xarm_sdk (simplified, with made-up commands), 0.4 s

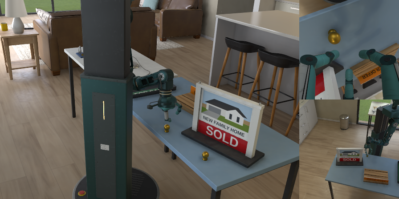R 15 -302 92, 49 -15 -86, 87 -2 49, 50, tips 0 -33 152, 29 17 152, -29 17 152. Base. Camera -1541 -537 890, 89 20 -41, 24 -97 3
arm.set_servo_cartesian([15.3, -302.5, 92.4, 150.2, 6.6, 84.6])
arm.set_gripper_position(285)
arm.move_thumb(0.0, -33.2, 152.4)
arm.move_index(28.7, 16.6, 152.2)
arm.move_middle(-28.6, 16.5, 152.1)
base.move(0.0, 0.0, 0.0)

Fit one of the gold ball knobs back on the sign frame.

arm.set_servo_cartesian([-9.9, -288.8, 68.8, 163.7, 0.2, 88.1])
arm.set_gripper_position(287)
arm.move_thumb(0.0, -33.4, 152.5)
arm.move_index(29.2, 16.3, 152.2)
arm.move_middle(-29.1, 16.2, 152.2)
